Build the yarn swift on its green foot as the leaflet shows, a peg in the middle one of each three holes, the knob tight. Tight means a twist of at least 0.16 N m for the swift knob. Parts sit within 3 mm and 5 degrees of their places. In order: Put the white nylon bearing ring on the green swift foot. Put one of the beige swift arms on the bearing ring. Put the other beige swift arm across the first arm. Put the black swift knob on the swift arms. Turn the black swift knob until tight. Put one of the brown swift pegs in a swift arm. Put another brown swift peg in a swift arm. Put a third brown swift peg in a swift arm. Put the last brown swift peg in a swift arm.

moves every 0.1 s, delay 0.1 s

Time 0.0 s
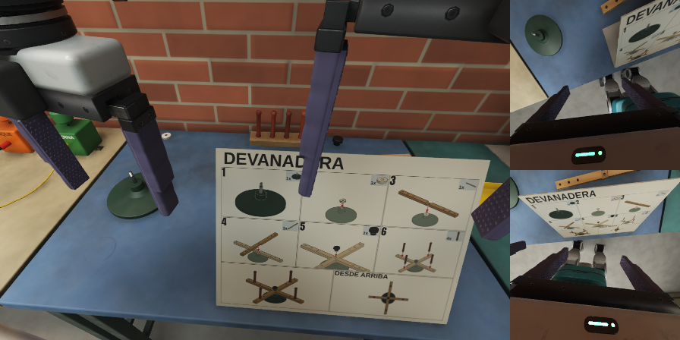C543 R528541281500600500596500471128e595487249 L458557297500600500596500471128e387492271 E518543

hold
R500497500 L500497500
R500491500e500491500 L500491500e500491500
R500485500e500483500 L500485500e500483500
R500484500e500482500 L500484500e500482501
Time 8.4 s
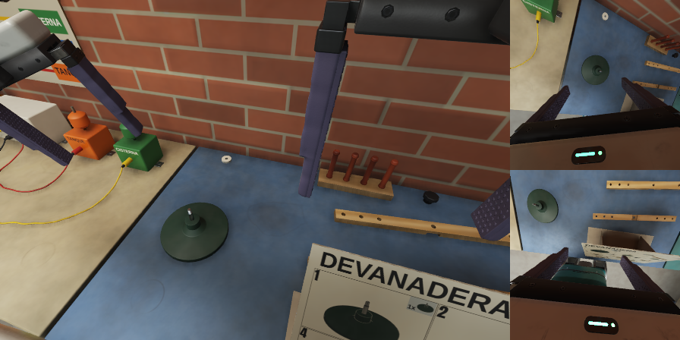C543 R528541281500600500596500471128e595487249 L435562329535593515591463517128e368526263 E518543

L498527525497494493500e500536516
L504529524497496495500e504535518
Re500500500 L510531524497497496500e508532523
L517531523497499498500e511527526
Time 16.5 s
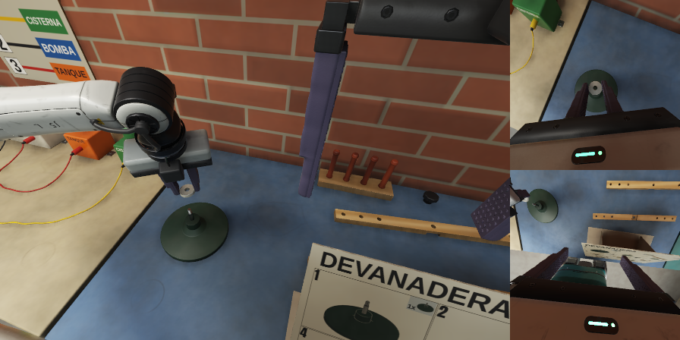C543 R528541281500600500596500471128e595487249 L461598335491594534597500526033e392538302 E518543

L500504498499500500500
hold
hold
hold
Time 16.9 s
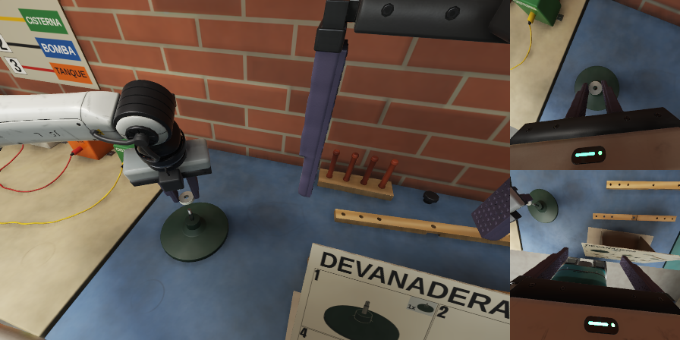C543 R528541281500600500596500471128e595487249 L461600334491594533597500526033e392538302 E518543

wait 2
L500508497
L501515495
L500517496
L500516497
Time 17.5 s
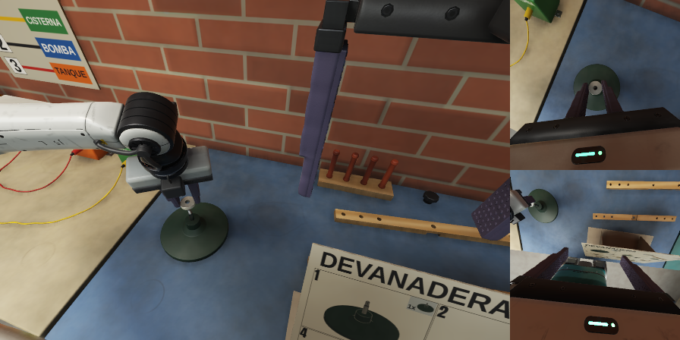C543 R528541281500600500596500471128e595487249 L461605333491594533597500526033e392540302 E518543

L500514499
L500514499
L500516500
L500518500
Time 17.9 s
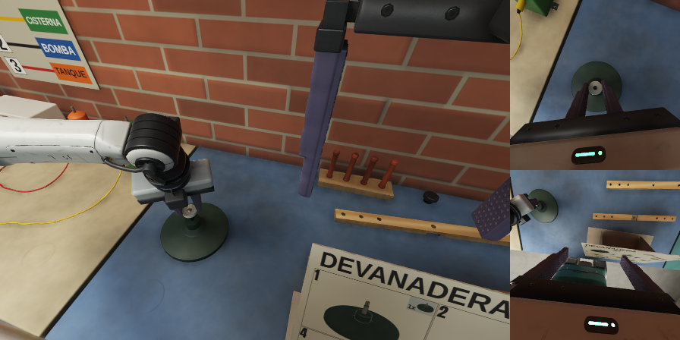C543 R528541281500600500596500471128e595487249 L461611332491594533597500526033e392542302 E518543

L500515500
L500511500
L500505500
L500502500
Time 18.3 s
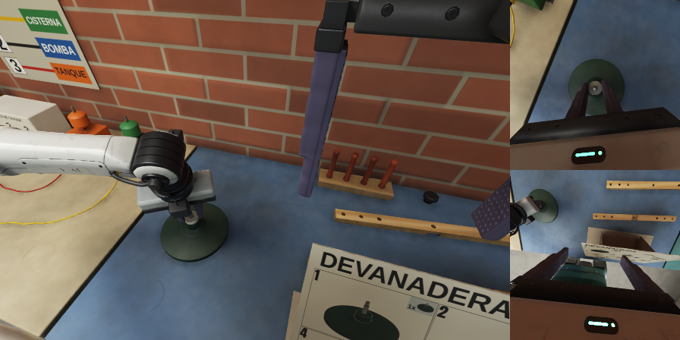C543 R528541281500600500596500471128e595487249 L461616333491594533597500526033e393545302 E518543

hold
hold
hold
L500501500500500500522
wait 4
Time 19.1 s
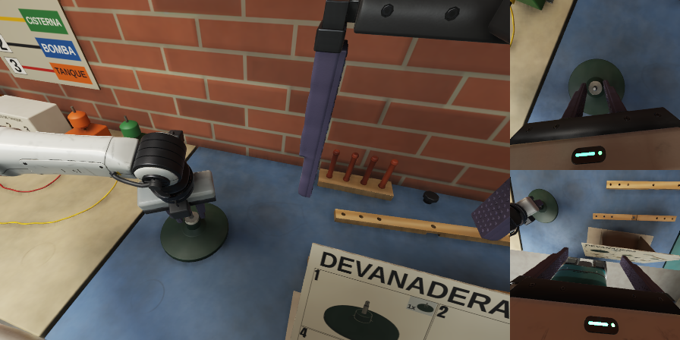C543 R528541281500600500596500471128e595487249 L461617333491594533597500526055e393545302 E518543

hold
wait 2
R508506502500502500460 L500490500
R517513503500504500460 L500480500
R527520505500506500460 L501468500
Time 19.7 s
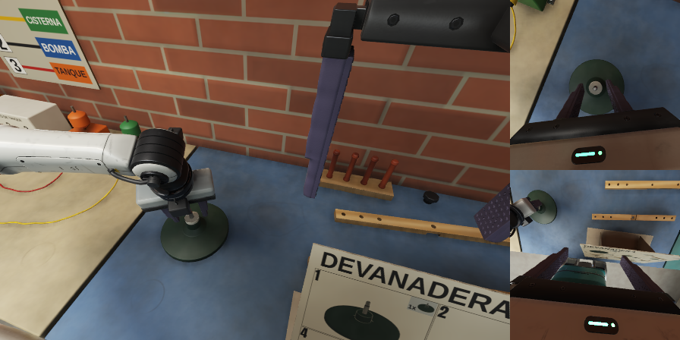C543 R532543281500600500595500468120e598489248 L461612332491594533597500526055e393544302 E518543

R534525507500508500460 L501459500
R539528509500509500460e528518488 L498454500
R541530509500510500464e527519485 L495452499499499500500
R542531509500512500500e525520485 L491451498497499500500
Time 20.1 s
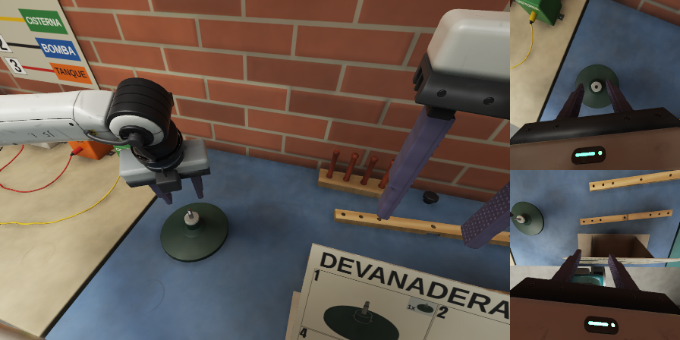C543 R548556285499600500590501455052e610497244 L460593332491594533597500526055e392536301 E518543

R542531509500514499500 L486452498496500500500
R542530509500518499500 L483453497495500499500
R541530508500523499500 L482454496493500498500
R539529508500527500500 L483454495490500498500e494480491
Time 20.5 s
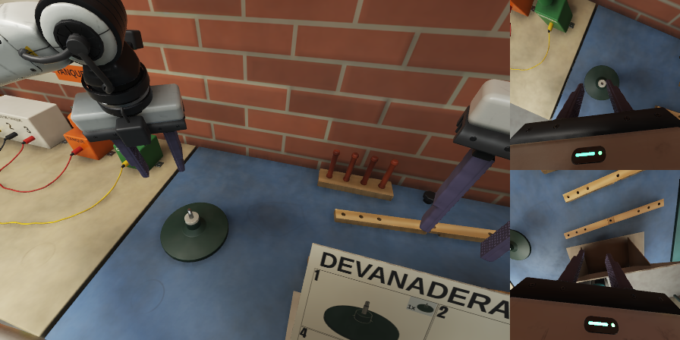C543 R566569289500600500574500433052e620507237 L453572331494596525597500526055e388530297 E518543

R537527508500529500500 L483454495488500498500e497474491
R535525508500531499500 L484456494487500497500e500476493
R533524508501531499500 L486461494487499497500e502476494
R532524507501531499500 L489471496490499498500e502476493
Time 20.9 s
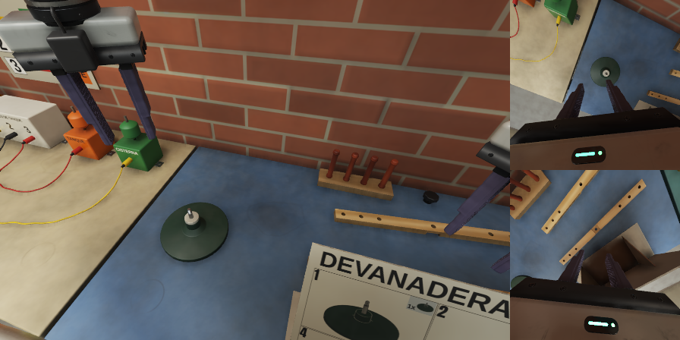C543 R582581293500600500536500407052e625513231 L447553328499600507597500526055e387519294 E518543

R532527507500531499500 L493480498493500499500e501479492
R531533506500529500500 L496489499e501487495
R527540506500525500500 L499497500499500500500
R520546504500519499500
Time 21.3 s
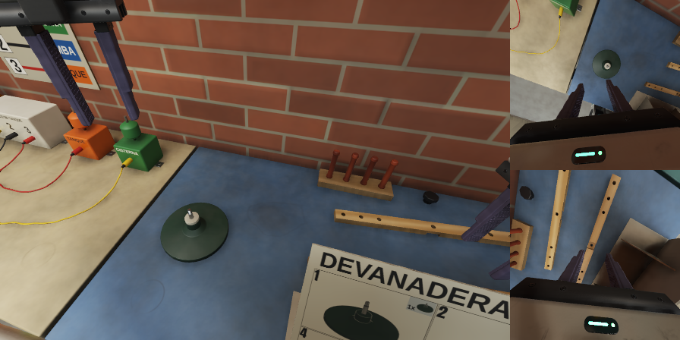C543 R595595296499600499493499400052e628519229 L445547327500600500597500526055e388514292 E518543

R512549503501512499500
R505548502501505500500e502514504
R502544500e500512507
R500534500e499510508
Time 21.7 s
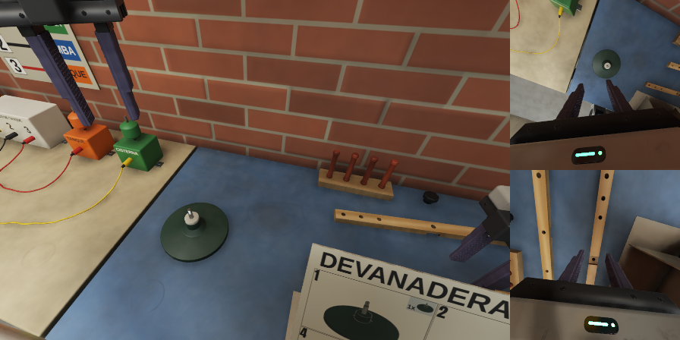C543 R598616296500600499482499402052e629526232 L445547327500600500597500526055e388514292 E518543

R500523500
R500512500
hold
hold
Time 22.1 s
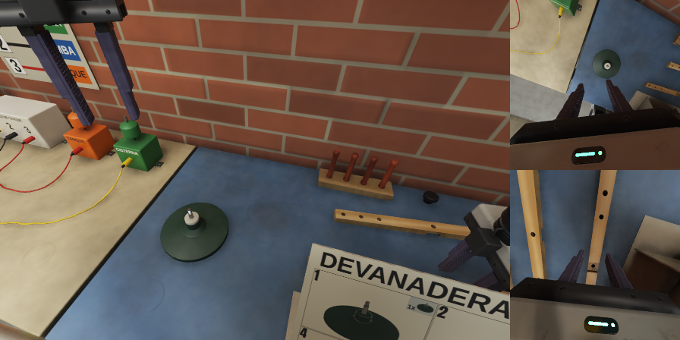C543 R598623296500600500482500402052e629528233 L445547327500600500597500526055e388514292 E518543

hold
hold
R500507500500501500500
R500515500
R500518500
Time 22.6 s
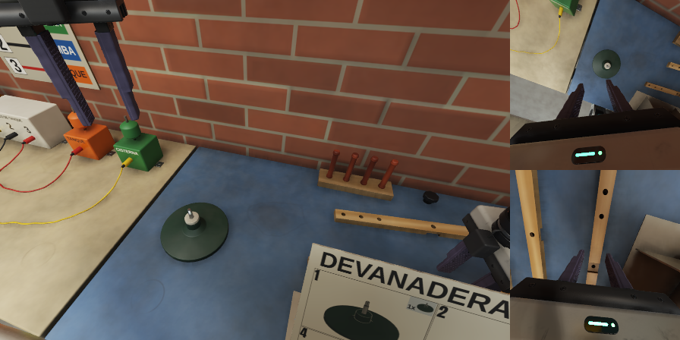C543 R598626296500600500481500402052e629529234 L445547327500600500597500526055e388514292 E518543

R499515501
R499509500
hold
hold
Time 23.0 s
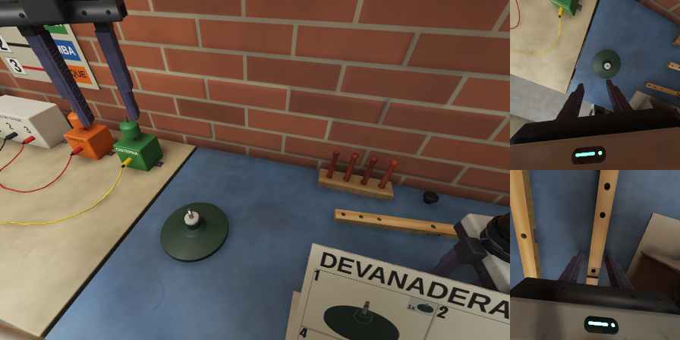C543 R598630297500600500481500402052e628531235 L445547327500600500597500526055e388514292 E518543

R501500500501500500460
R501500500501500500460
R500500500500500500460
hold
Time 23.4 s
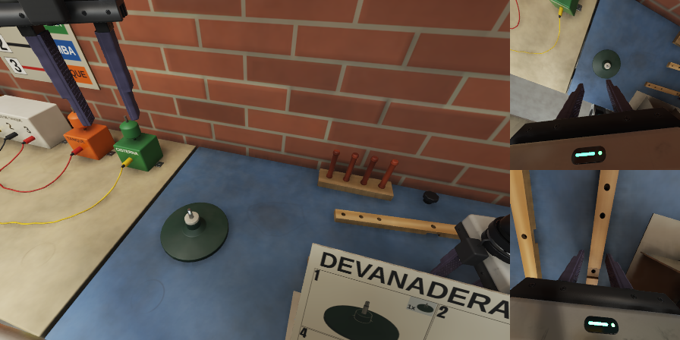C543 R598630297500600501481500402037e628531235 L445547327500600500597500526055e388514292 E518543

R499500500500500500463
R500500500
hold
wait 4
R500492500
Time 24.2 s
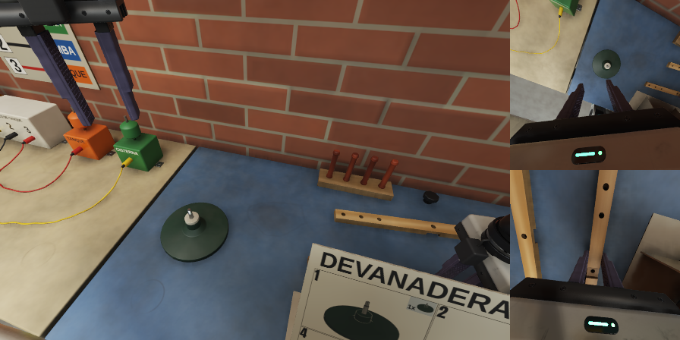C543 R598630297500600501481501402030e629531235 L445547327500600500597500526055e388514292 E518543

R500483500
R499472500500500500500
R500465500
R500458500e500483491
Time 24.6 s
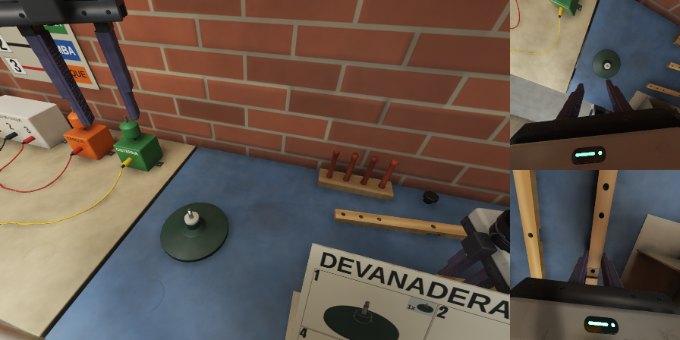C543 R598621296500600501482501402030e629528232 L445547327500600500597500526055e388514292 E518543

R500456500
R499459500
R499464500
R500473500
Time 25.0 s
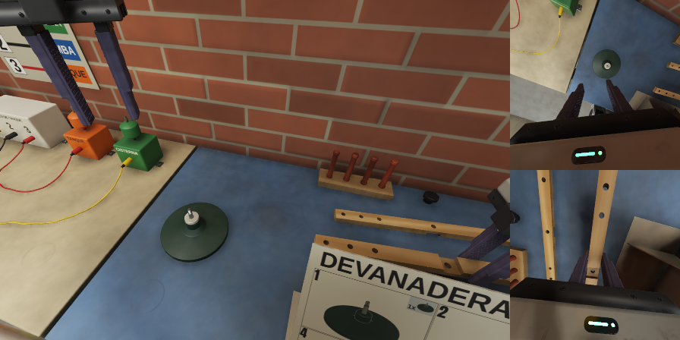C543 R598603296500600501482501402030e629521229 L445547327500600500597500526055e388514292 E518543

R501481500
R500490500
hold
hold
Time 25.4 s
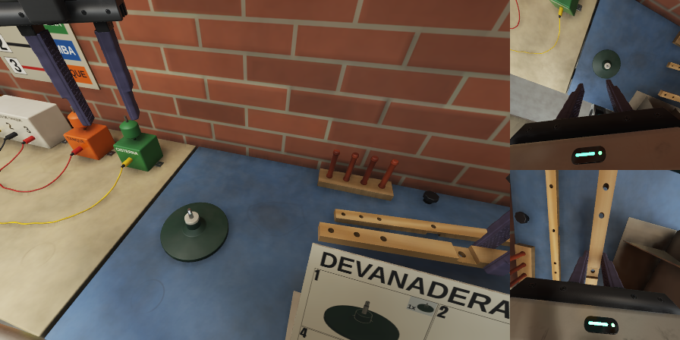C543 R598596296500600500481500402030e629520228 L445547327500600500597500526055e388514292 E518543

hold
B499500504
B497500513
B493500527
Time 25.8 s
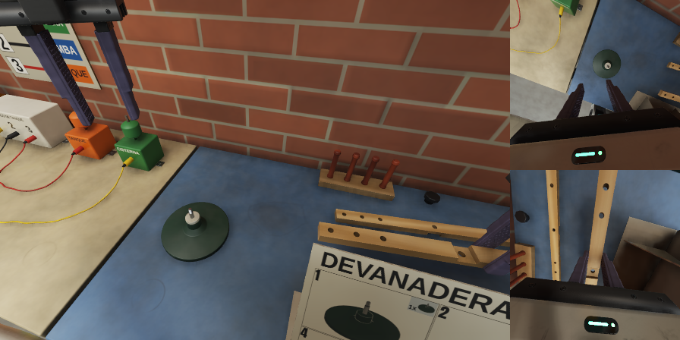C543 R598596296500600500481500402030e628520228 L445547327500600500597500526055e388514292 E518543

R499499500 L498500499 B489500541
B486499553
R499499501 L498499499 B484499562
B483499569
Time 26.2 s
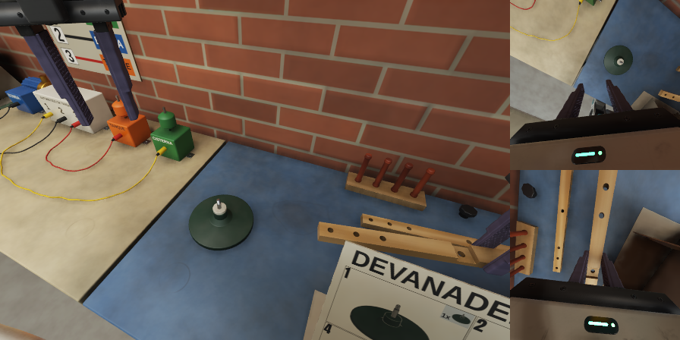C543 R598596297500600500481500402030e628520228 L444547327500600500597500526055e388514291 E518543

B482499573
R499499500 L499500500500499500500 B482499573
B483499570
B484499564
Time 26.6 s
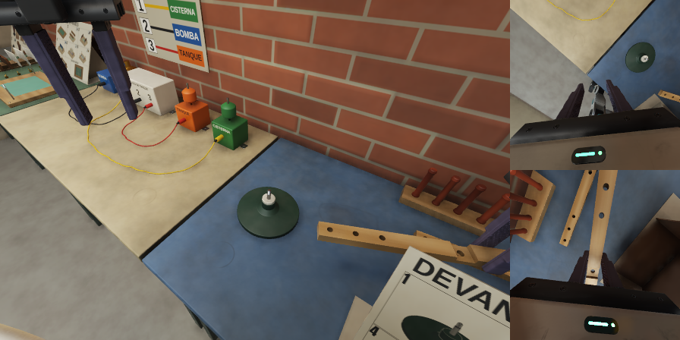C543 R598596297500600500481500402030e629520229 L444547327500600500596500527055e388514291 E518543

B486499556
L501500500 B488499546
R501500499 B491499534
B495500519
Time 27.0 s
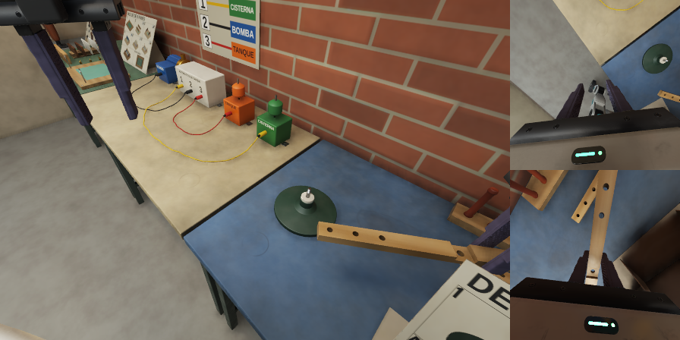C543 R598596297500600500481500402030e629520229 L444547327500600500596500527055e388514292 E518543

L502500500
R501500500 L502501501500501500500
hold
hold
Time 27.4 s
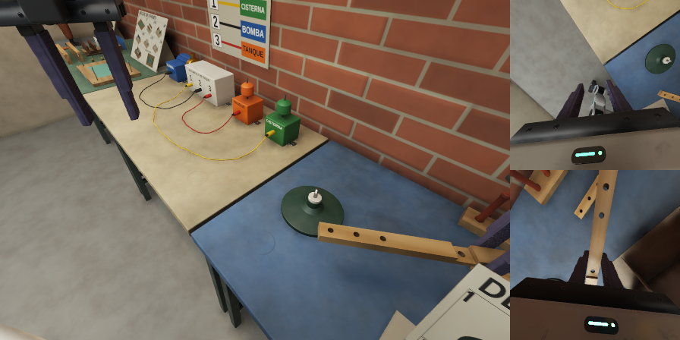C543 R598596296500600500481500402030e629520228 L445547327500600500597500526055e387514291 E518543

hold
hold
hold
E495501
E475503
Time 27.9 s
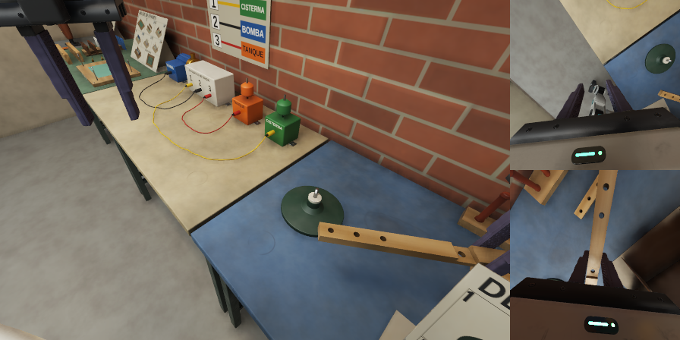C543 R598596297500600500482500402030e629520229 L444547327500600500596500526055e387514291 E517543

E444506
E410510
E385512
E373514
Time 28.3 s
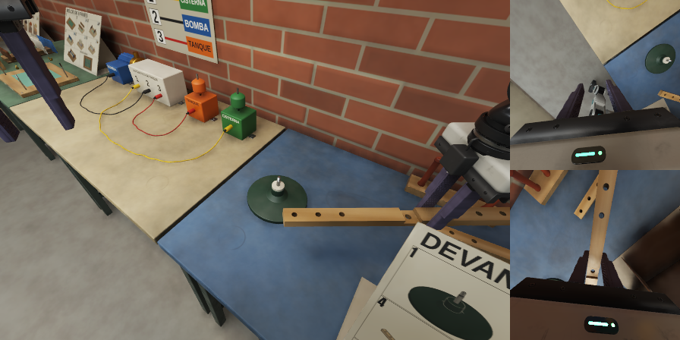C545 R578596319500600500507500400030e625519261 L421547310500600500587500550055e375513261 E503544

E377513
E397511
E430508
hold
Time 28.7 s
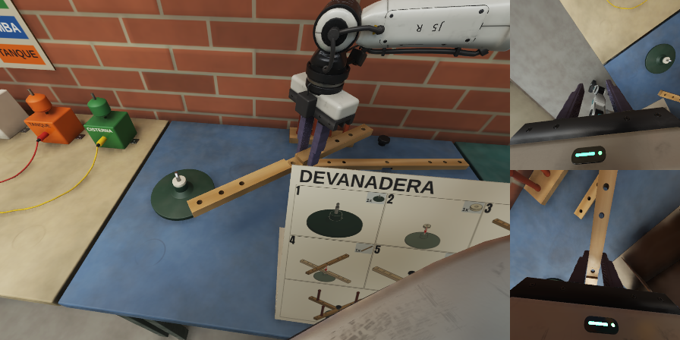C548 R520595347500600500557500418030e591518321 L391546258500600500549500587055e377512193 E472548

hold
hold
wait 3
R499499500
R491499500500503500500
